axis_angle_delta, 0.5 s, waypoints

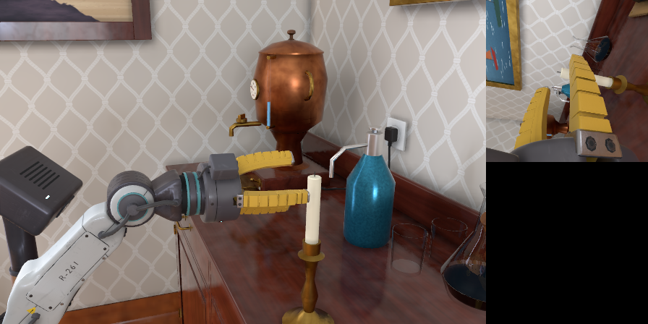R 365 -5 256, 100 -2 -3, -4 -50 -87, 64. Camera 98 -587 486, 29 91 -29, 95 -30 -1

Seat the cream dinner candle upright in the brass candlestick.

position: -4.3 0.1 3.3; rotation: 0.09 1.00 0.01 2.2; gripper: 8.5
